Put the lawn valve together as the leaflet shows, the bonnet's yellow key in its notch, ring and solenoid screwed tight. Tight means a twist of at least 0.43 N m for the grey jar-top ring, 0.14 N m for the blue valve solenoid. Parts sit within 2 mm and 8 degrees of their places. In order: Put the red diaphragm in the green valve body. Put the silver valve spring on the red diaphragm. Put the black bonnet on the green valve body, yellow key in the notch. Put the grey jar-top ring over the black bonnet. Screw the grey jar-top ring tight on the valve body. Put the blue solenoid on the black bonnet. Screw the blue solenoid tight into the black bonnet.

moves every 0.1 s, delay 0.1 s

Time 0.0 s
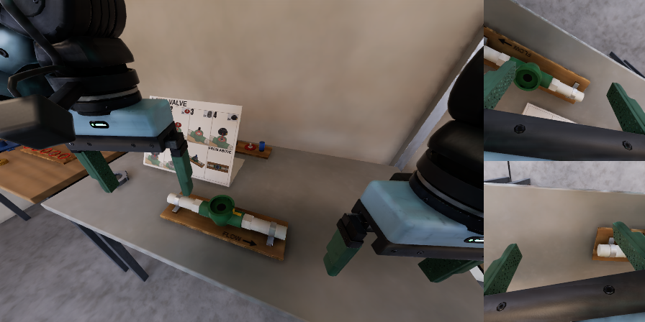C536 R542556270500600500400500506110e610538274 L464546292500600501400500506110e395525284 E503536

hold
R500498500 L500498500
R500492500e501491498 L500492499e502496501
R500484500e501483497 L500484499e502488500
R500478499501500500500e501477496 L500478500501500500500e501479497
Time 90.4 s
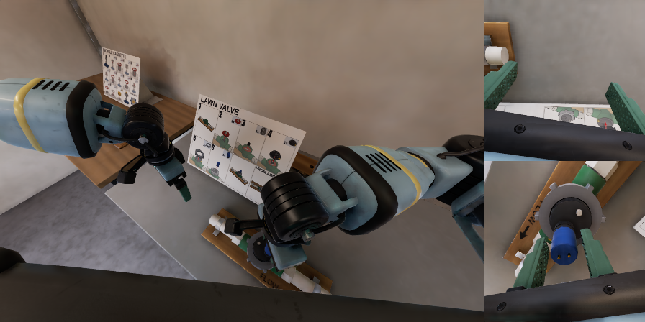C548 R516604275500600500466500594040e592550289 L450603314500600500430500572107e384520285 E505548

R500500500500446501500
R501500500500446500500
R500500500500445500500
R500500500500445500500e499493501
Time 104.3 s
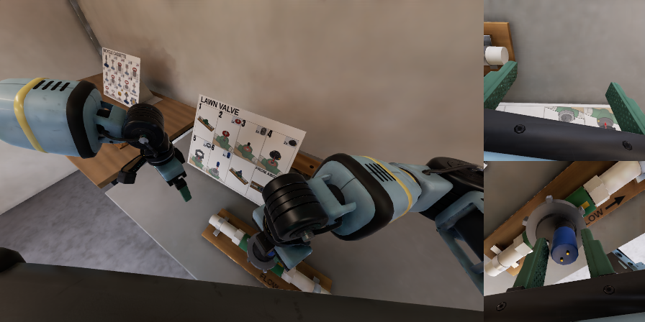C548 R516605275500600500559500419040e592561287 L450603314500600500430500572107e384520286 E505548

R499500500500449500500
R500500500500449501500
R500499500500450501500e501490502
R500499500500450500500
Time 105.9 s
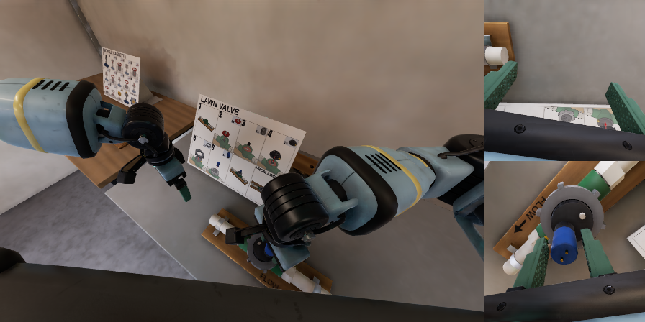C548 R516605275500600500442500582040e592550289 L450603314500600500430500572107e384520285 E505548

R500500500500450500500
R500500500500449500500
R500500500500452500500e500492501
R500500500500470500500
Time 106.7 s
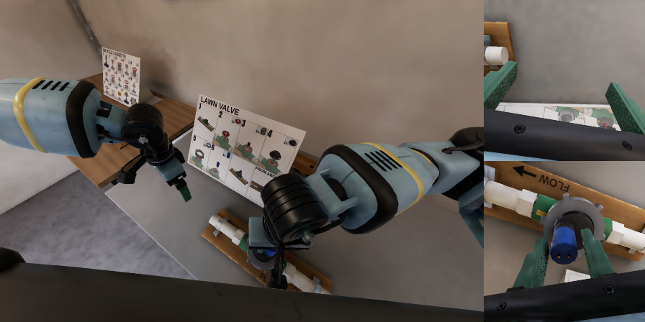C548 R516605275500600500400500503040e592547289 L450603314500600500430500572107e384520285 E505548

hold
hold
hold
R500500500500512500500
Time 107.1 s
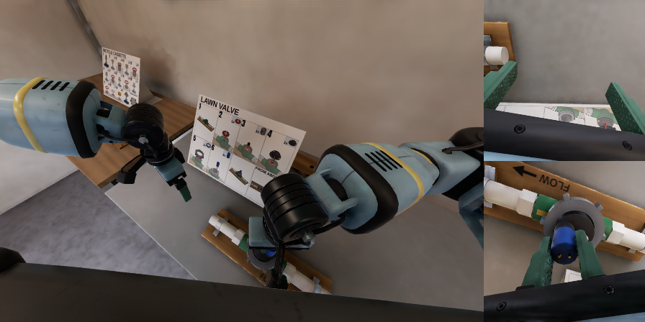C548 R516605275500600500400500503027e592547289 L450603314500600500430500572107e384520285 E505548

R500500500500532500500
R500500500500546500500
R500500500500550500500
R500500500500550500500
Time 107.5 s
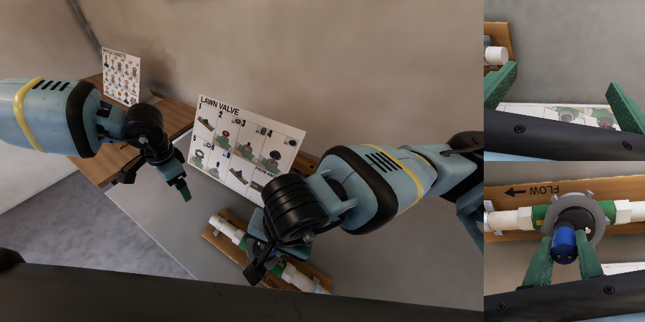C548 R516605275500600500419500559027e592549289 L450603314500600500430500572107e384520285 E505548

R500500500500551500500e500504499
R500500500500551499500
R500500500500551499500
R500500500500551499500e500504500
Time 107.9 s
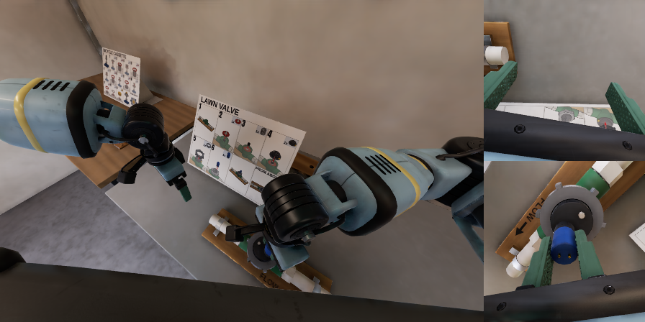C548 R516605275500600500473500596027e592551289 L450603314500600500430500572107e384520286 E505548

R500500500499551499500
R500500500499550499500
R500500500499551499500
R500500500499551499500e499504500
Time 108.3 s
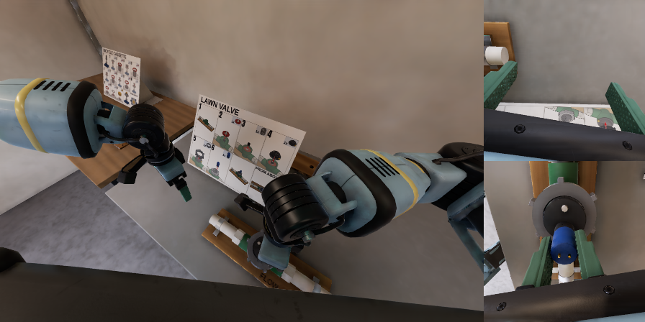C548 R516605275500600501547500588027e592554288 L450603314500600500430500572107e384520286 E505548

R500500500499551499500
R500500500499551499500
R500501500499551499500
R500501500499551500500e499505499
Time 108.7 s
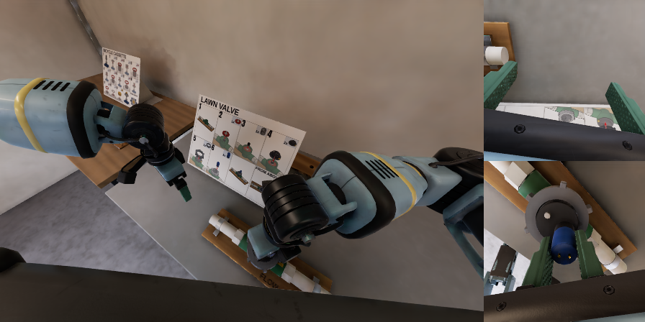C548 R516605275500600501595500531027e592556288 L450603314500600500430500572107e384520286 E505548

R500501500499551500500
R500501500499539500500
R500500500499520500500
hold
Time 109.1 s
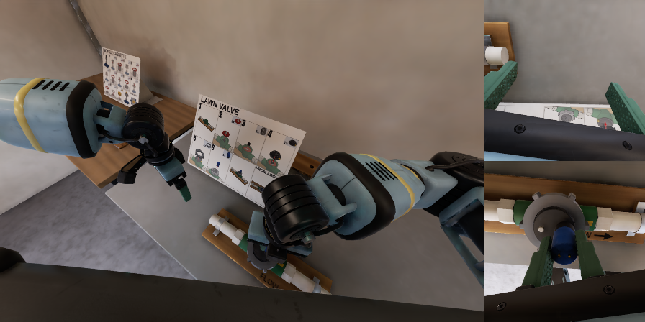C548 R516605275500600501595500470027e592559288 L450603314500600500430500572107e384520286 E505548

hold
R500500500500501500515
R500500500500501500513
hold
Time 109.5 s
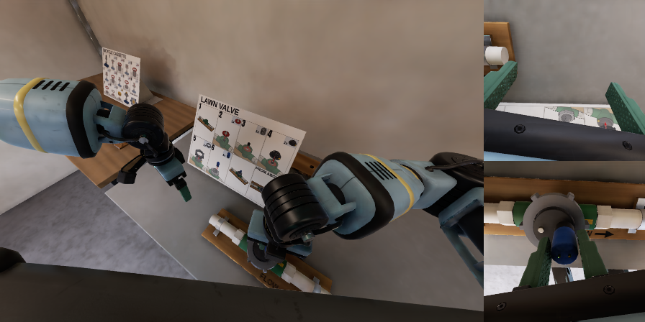C548 R516605275500600500595500468038e592559287 L450603314500600500430500572107e384520285 E505548

hold
R500498500
R500486500
R501472500500500500511
R509463502
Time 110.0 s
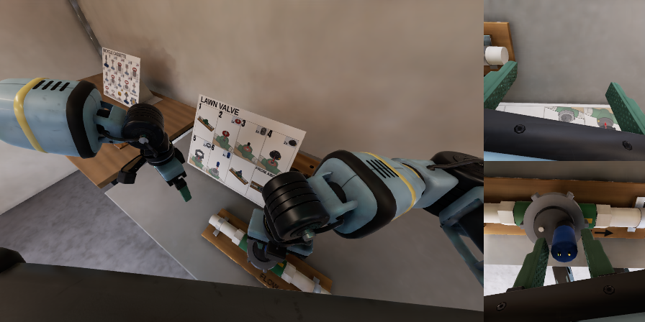C548 R516601275500600500595500468040e592555288 L450603314500600500430500572107e384520285 E505548

R520462505500500500535e520468495
R534472508e536472485
R544483509500500500533e547485474
R549488510
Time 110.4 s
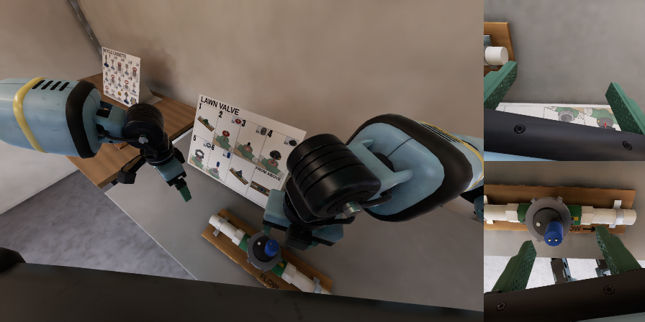C548 R524588277500600501595500468075e601546285 L450603314500600500430500572107e384520285 E505548

R547489510499500499521
R538492508
R527494507
R515496504
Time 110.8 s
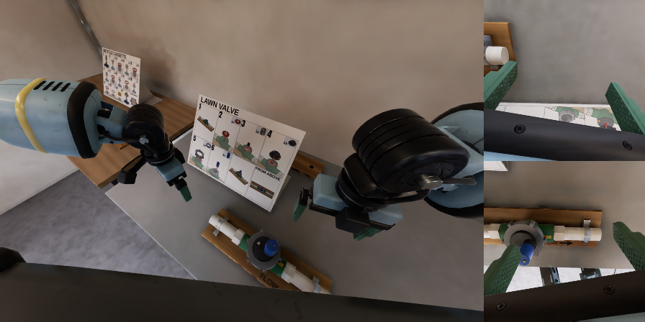C548 R545583281500600500595500468110e621544269 L450603314500600500430500572107e384520286 E505548

hold
R500500500
hold
hold
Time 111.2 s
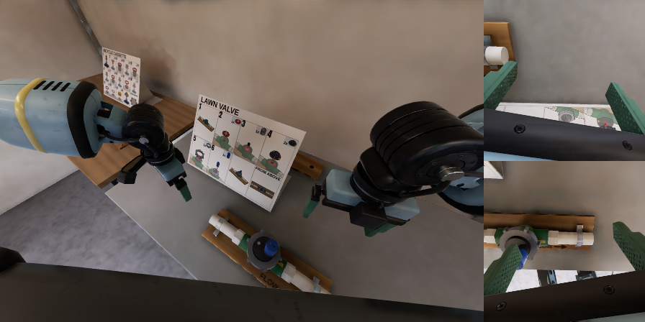C548 R548583282500600500595500468110e622544268 L450603314500600500430500572107e384520286 E505548

hold
hold
hold
hold
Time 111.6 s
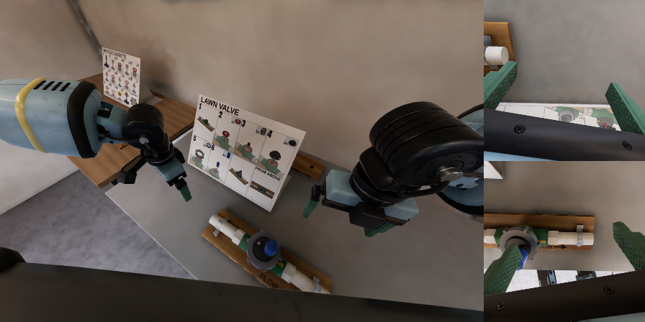C548 R548583282500600500595499468110e622544269 L450603314500600500430500572107e384520286 E505548

hold
hold
hold
hold
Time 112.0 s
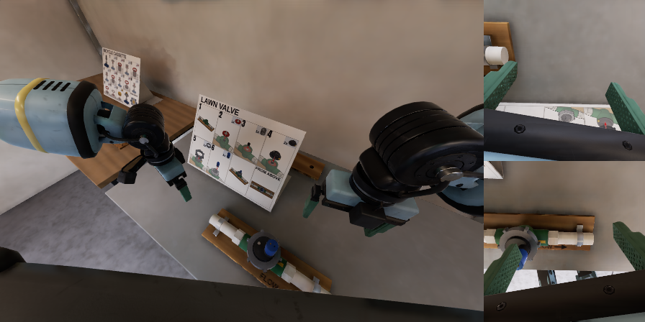C548 R548583282500600500595499468110e622544269 L450603314500600500430500572107e384520286 E505548

done
